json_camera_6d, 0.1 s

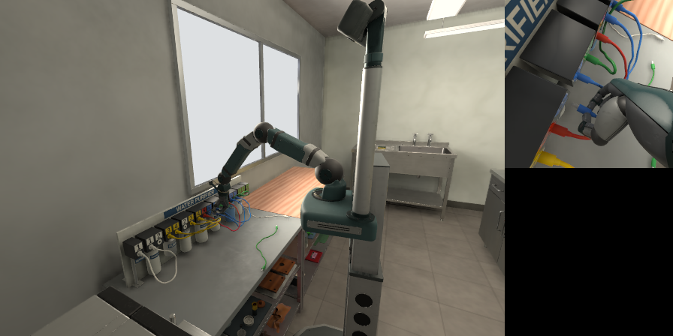R -211 273 1365, -52 84 -14, 53 44 73, 0, tips 19 36 106, 19 58 107, 6 44 63. Base. Camera 768, -4 -97 -25
{"arm": {"position": [-0.211, 0.273, 1.365], "rotation": [-0.671, -0.309, 0.674, 0.525, 0.444, 0.726], "gripper": 0.000, "thumb": [0.019, 0.036, 0.106], "index": [0.019, 0.058, 0.107], "middle": [0.006, 0.044, 0.063]}, "base": [0.000, 0.000, 0.000]}

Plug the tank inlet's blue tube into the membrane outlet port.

{"arm": {"position": [-0.215, 0.275, 1.365], "rotation": [-0.635, -0.384, 0.670, 0.498, 0.459, 0.735], "gripper": 0.000, "thumb": [0.020, 0.056, 0.093], "index": [0.022, 0.039, 0.095], "middle": [0.006, 0.044, 0.063]}, "base": [0.000, 0.000, 0.000]}
